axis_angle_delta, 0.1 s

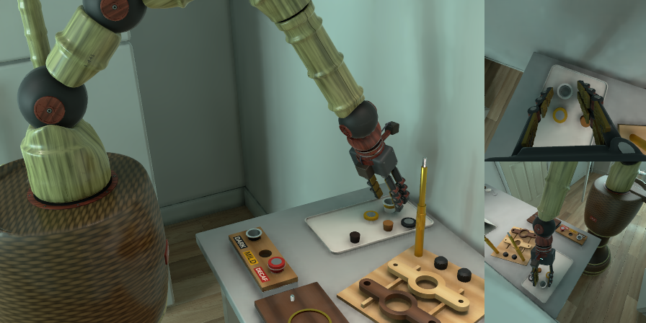R 734 148 811, 35 29 -89, 64 -77 -1, 54. Camera 366 -1098 1584, 2 89 -46, 100 -6 -8

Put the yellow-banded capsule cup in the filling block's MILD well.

position: 0.0 0.0 -0.7; rotation: -0.03 -0.99 -0.11 0.1; gripper: 5.0
